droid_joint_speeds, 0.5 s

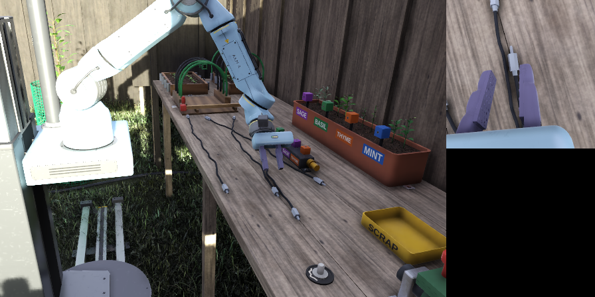R joints 17 47 -8 105 -85 46 -53, 514 -333 70, -8 -71 -70, -99 12 -1, 29. Torso joints 530. Base. Camera 159 -1092 448, 27 89 -37, 96 -28 3

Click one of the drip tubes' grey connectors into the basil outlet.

[0.03, 0.08, -0.01, -0.06, -0.01, -0.03, 0.02, 0.71, 0.000, 0.000, 0.000, 0.000]
